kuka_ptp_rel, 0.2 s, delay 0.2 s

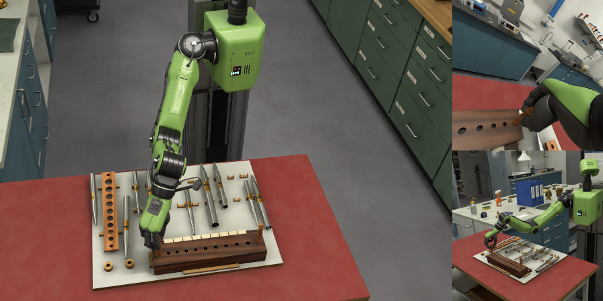R joints 50 26 75 -92 28, 657 -427 1021, 4 -2 -100, 74 -68 4, 7, tips 15 36 124, 24 59 125, 7 57 125, -10 38 62. Torso joints 698. Base. Camera 1490 -590 2167, -67 28 -68, 32 94 6

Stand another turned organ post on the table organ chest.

PTP_REL {A1 -0.02, A2 0.00, A3 0.09, A4 -0.06, A5 0.01}
GRIP(10.9)
SET_thumb({thumb_x 0.0, thumb_y -5.4, thumb_z 1.1})
SET_index({index_x 0.2, index_y 4.2, index_z 1.2})
SET_middle({middle_x 0.0, middle_y 3.2, middle_z 1.0})
SET_ring({ring_x 0.0, ring_y 1.7, ring_z 0.3})
